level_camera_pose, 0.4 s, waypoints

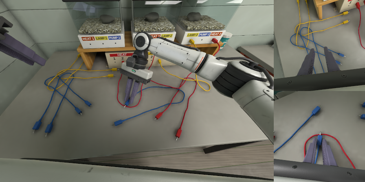R -38 397 266, -25 89 -38, -84 0 55, 17. L -354 199 296, 3 93 38, 100 0 -7, 30. Base. Head 4 51. Camera 415, 0 78 63, 100 0 0
R490599316475589462416500555017 L411550324503593538600500493030 B500500500 E500500

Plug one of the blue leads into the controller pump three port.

R490599316475589462416500554000
